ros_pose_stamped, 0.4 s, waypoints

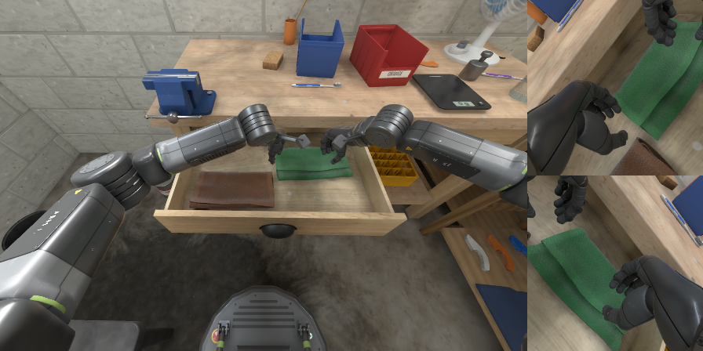R 563 -214 803, 0 0 -100, 93 36 0, 29, tips 15 25 124, 21 69 125, 4 69 125, -12 70 122, -27 72 109. L 565 -38 801, -1 1 -100, -93 37 1, 29, tips 15 -24 124, 21 -69 125, 4 -69 125, -12 -70 122, -28 -72 109. Base. Head 0 46. Camera 144 -1 1272, 59 0 -81, 0 -100 0
right_pose: {position: {x: 0.5631, y: -0.2142, z: 0.8027}, orientation: {x: -0.565, y: -0.825, z: -0.002, w: 0.002}}
right_gripper: {position: 0.0290}
right_thumb: {thumb_x: 0.0152, thumb_y: 0.0253, thumb_z: 0.1239}
right_index: {index_x: 0.0209, index_y: 0.0692, index_z: 0.1249}
right_middle: {middle_x: 0.0041, middle_y: 0.0694, middle_z: 0.1254}
right_ring: {ring_x: -0.0124, ring_y: 0.0702, ring_z: 0.1216}
right_little: {little_x: -0.0274, little_y: 0.0721, little_z: 0.1090}
left_pose: {position: {x: 0.5647, y: -0.0381, z: 0.8011}, orientation: {x: -0.561, y: 0.828, z: 0.006, w: 0.000}}
left_gripper: {position: 0.0293}
left_thumb: {thumb_x: 0.0147, thumb_y: -0.0244, thumb_z: 0.1240}
left_index: {index_x: 0.0212, index_y: -0.0687, index_z: 0.1249}
left_middle: {middle_x: 0.0041, middle_y: -0.0689, middle_z: 0.1251}
left_ring: {ring_x: -0.0124, ring_y: -0.0704, ring_z: 0.1220}
left_little: {little_x: -0.0280, little_y: -0.0724, little_z: 0.1090}
base: {forward: 0.0000, left: 0.0000, turn_left: 0.000}
head: {pan: 0.001, tilt: 0.799}

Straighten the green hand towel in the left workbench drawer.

right_pose: {position: {x: 0.5671, y: -0.2615, z: 0.8035}, orientation: {x: -0.564, y: -0.826, z: -0.001, w: 0.002}}
right_gripper: {position: 0.0292}
right_thumb: {thumb_x: 0.0154, thumb_y: 0.0247, thumb_z: 0.1240}
right_index: {index_x: 0.0209, index_y: 0.0694, index_z: 0.1249}
right_middle: {middle_x: 0.0041, middle_y: 0.0692, middle_z: 0.1249}
right_little: {little_x: -0.0270, little_y: 0.0723, little_z: 0.1090}
left_pose: {position: {x: 0.5691, y: -0.0849, z: 0.8019}, orientation: {x: -0.561, y: 0.828, z: 0.005, w: 0.001}}
left_gripper: {position: 0.0296}
left_thumb: {thumb_x: 0.0146, thumb_y: -0.0241, thumb_z: 0.1240}
left_index: {index_x: 0.0212, index_y: -0.0689, index_z: 0.1249}
left_middle: {middle_x: 0.0040, middle_y: -0.0684, middle_z: 0.1251}
left_ring: {ring_x: -0.0125, ring_y: -0.0705, ring_z: 0.1220}
left_little: {little_x: -0.0279, little_y: -0.0724, little_z: 0.1090}
head: {pan: -0.002, tilt: 0.798}
